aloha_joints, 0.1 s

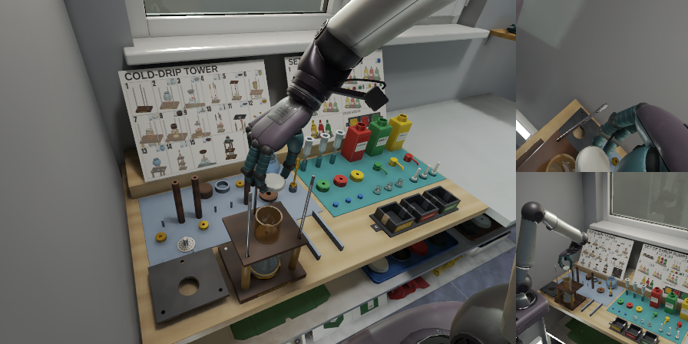R joints 22 20 13 109 33 69 -129, 414 34 1072, 3 1 -100, -20 98 0, 39, tips 15 18 125, 24 72 125, 6 70 126, -10 41 58, -21 39 54. Torso joints 748. Base. Camera 93 226 1383, 69 -36 -63, -41 -91 6
[0.387, 0.342, 0.222, 1.898, 0.581, 1.206, -2.249, 0.40, 0.015, 0.018, 0.125, 0.024, 0.072, 0.125, 0.006, 0.070, 0.126, -0.010, 0.041, 0.058, -0.021, 0.039, 0.054, 0.748, 0.000, 0.000, 0.000]

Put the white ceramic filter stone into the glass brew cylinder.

[0.384, 0.430, 0.228, 1.953, 0.598, 1.080, -2.316, 0.25, 0.015, 0.026, 0.124, 0.024, 0.068, 0.125, 0.006, 0.065, 0.124, -0.010, 0.041, 0.058, -0.021, 0.039, 0.054, 0.748, 0.000, 0.000, 0.000]
